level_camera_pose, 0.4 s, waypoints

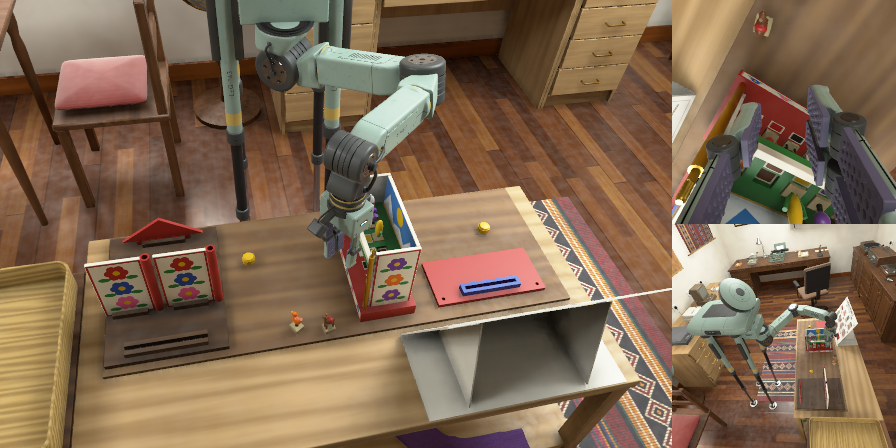R 51 849 707, 0 100 2, -71 -1 71, 32. Base. Camera 1782, 3 74 68, 100 -5 0
R513712427500600502429499571032 B500500500

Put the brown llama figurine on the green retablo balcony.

R508736413501600500455500589032
